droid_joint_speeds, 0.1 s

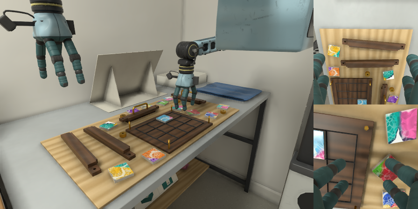R joints 55 45 -87 118 -123 82 -24, 352 -128 65, 0 0 -100, 15 -99 0, 55, tips 19 -36 131, 19 35 131, -19 35 131, -19 -35 131. L joints 77 81 -74 121 -90 93 40, 395 331 249, 0 0 -100, 100 0 0, 112, tips 19 66 131, 19 -66 131, -19 -66 131, -19 66 131. Torso joints 773. Base. Camera -76 490 332, 65 -68 -34, -72 -69 -1

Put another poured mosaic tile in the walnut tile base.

[0.14, 0.33, -0.21, 0.16, 0.03, -0.20, -1.68, 0.50, 0.000, 0.000, 0.000, 0.000, 0.000, 0.000, 0.000, 0.000, 0.000, 0.000, 0.000, 0.000, 0.00, 0.00, 0.00, 0.00, 0.00, 0.00, 0.00, 0.00, 0.000, 0.000, 0.000, 0.000, 0.000, 0.000, 0.000, 0.000, 0.000, 0.000, 0.000, 0.000, 0.000, 0.000, 0.000, 0.00]
